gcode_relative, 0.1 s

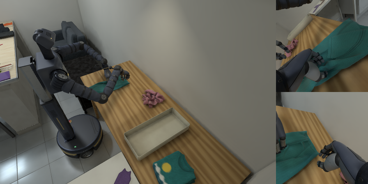R 622 -80 911, 0 0 -100, 82 57 0, 15, tips 15 32 125, 21 62 126, 4 62 125, -12 63 122, -28 64 109. L 482 55 827, 0 0 -100, 4 100 0, 30, tips 15 -25 124, 21 -69 126, 4 -69 125, -13 -69 122, -28 -71 109. Base. Camera 191 -1228 1896, 33 64 -69, 89 -46 0

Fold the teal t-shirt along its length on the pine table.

T1 G91 G1 X0.0 Y0.0 Z0.0 A0.0 B0.0 C0.0 S16.0
T2 G91 G1 X0.0 Y0.1 Z1.2 A0.0 B0.0 C0.0 S29.3
